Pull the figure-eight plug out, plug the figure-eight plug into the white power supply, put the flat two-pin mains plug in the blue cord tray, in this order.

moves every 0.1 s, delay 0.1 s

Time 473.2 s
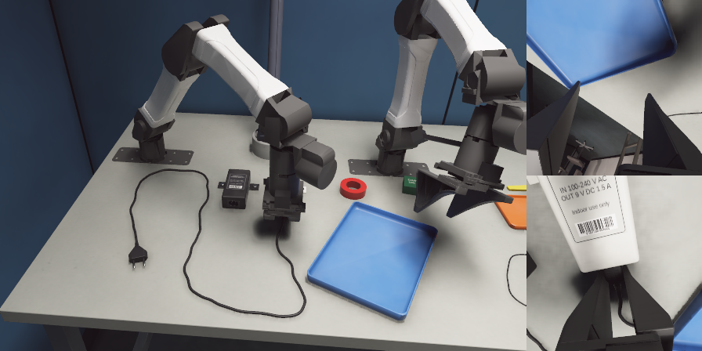C535 R512650430500600504600501495019 L580628403478590462594530517075

R498449668571505512500
R499449667571500510500
R499450665570492507500
R494452657567498510500
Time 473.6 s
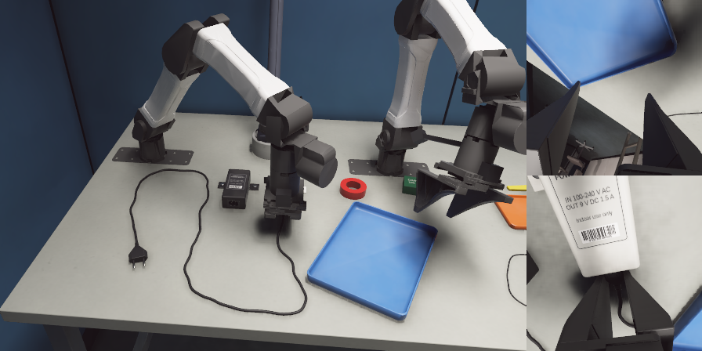C535 R512650432499600504600501496019 L580628403478590462594530517075

R488455650564506514500
R484461639559503515500
R482468625554497513500
R484476605545495511500
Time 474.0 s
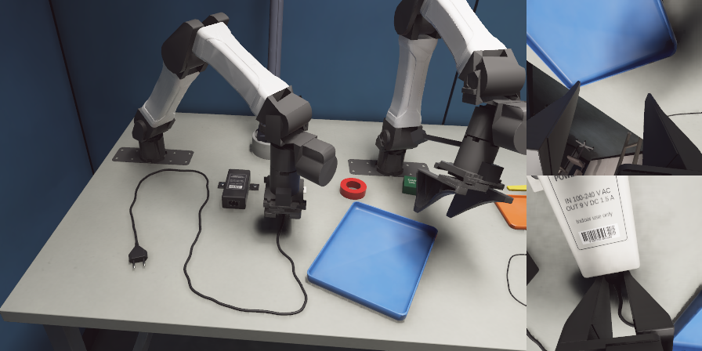C535 R512650431499600502600501494019 L580628403478590462594530517075

R488485583535496508500
R493490559524497505500
R497495535514497503500
R500497508503499501500
R502498485493500499500
R502498489495500499500
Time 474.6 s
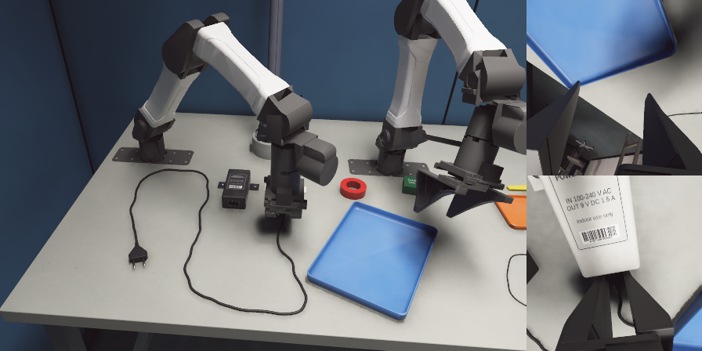C535 R512650429500600499600500494019 L579628403478590462594530517075

R501498498499499499500
R501498500500499499500
R501498499
hold
hold
R501498499499499500517
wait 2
R501498499500499499500
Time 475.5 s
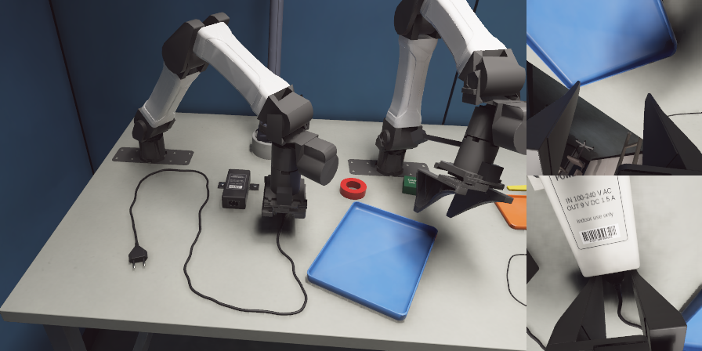C535 R512650429499600499600501494036 L579628403478590462594530517075

R501496499
R502491499
R501480498499499500505
R499467497
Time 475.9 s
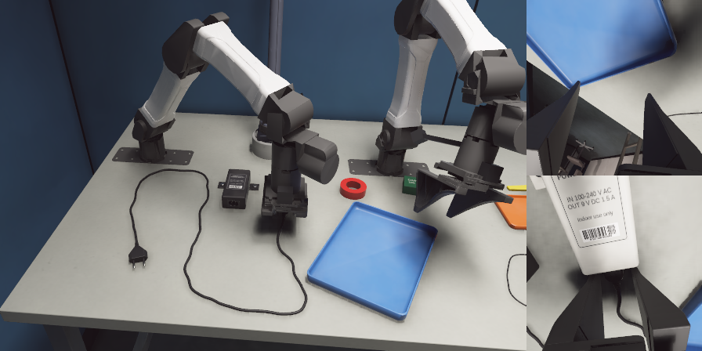C535 R512649428499600499600500494036 L579628403478590462594530517075

R488464493498498499504
R473470488495495498500
R458481483493493499503
R450490481491492499500
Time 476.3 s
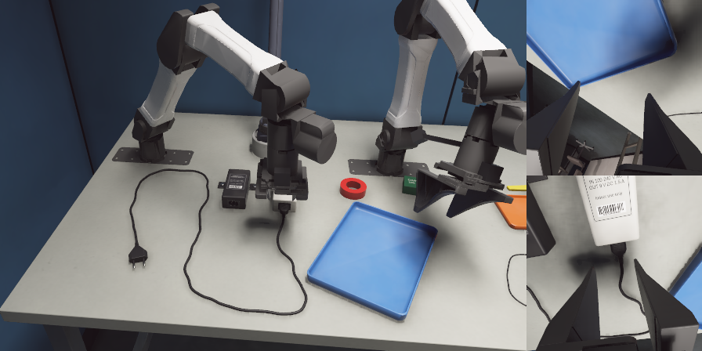C535 R508637426500600496600500498044 L579628403478590462594530517075

R448496481491491499503
R447498482491490499500
R447499481491490499503
R446500482491491499500
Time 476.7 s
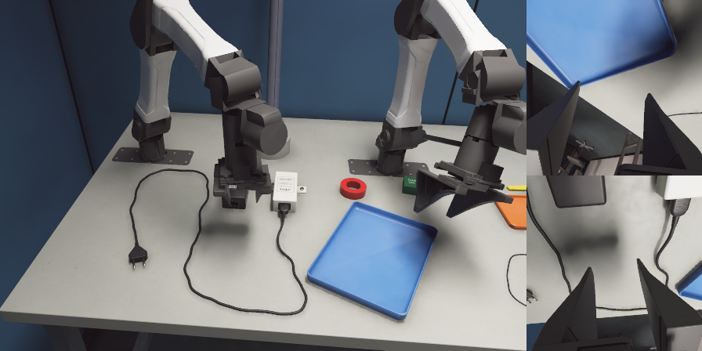C535 R488635418503599484600499510050 L579628403478590462594530517075

R446501482491491499503
R447502483491491499500
R448503483491491499500
R449505483491491499500
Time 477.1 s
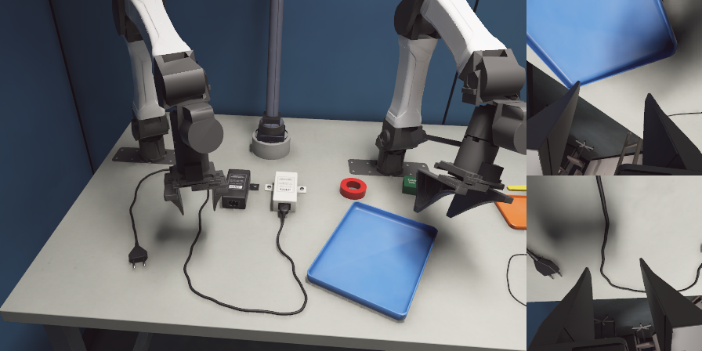C535 R467636410507596473598499522056 L580628403478590462594530517075

R452507484491491499500
R455510486492492498500
R463509489494493499500
R474507493495495499500
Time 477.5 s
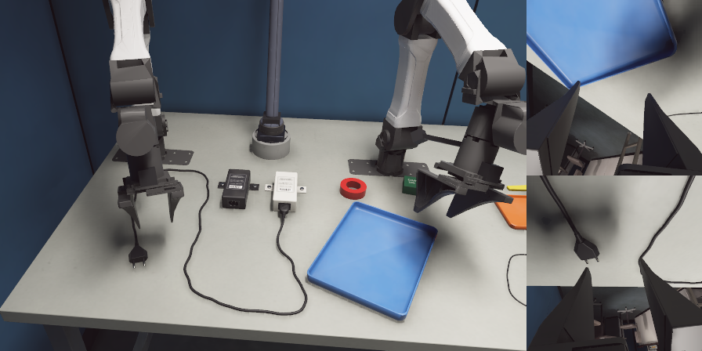C535 R448639404512592463594501533056 L579628403478590462594530517075

R484503496
hold
hold
hold
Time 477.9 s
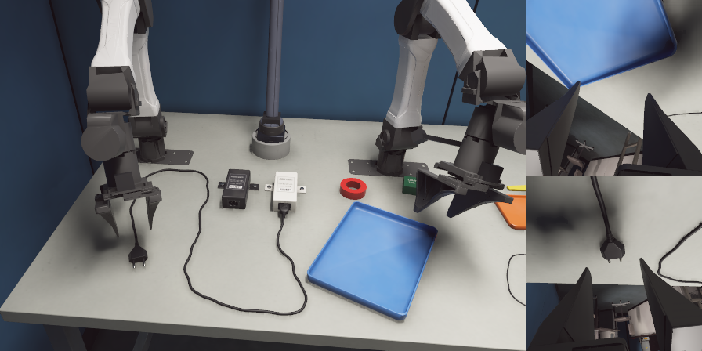C535 R440641402514590460593502537056 L579628403478590462594530517075

R501503498
R501507495499502500497
R501514492500504499500
R502520490500505499500
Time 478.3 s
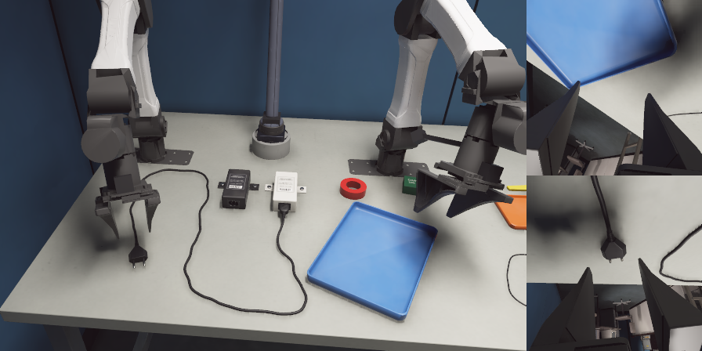C535 R441642400513590458594502535053 L579628403478590462594530517075

R503522490
R502520491500502500500
R502516493
R502513495
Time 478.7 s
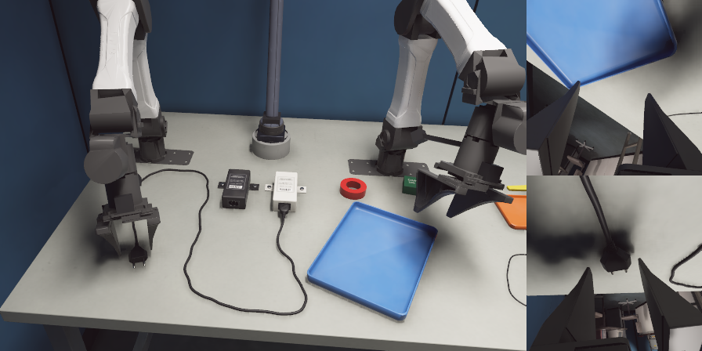C535 R441649396513590458595502532053 L579628403478590462594530517075

R501508498
R500505500
hold
R501503501501500501460
R501503501501500500460
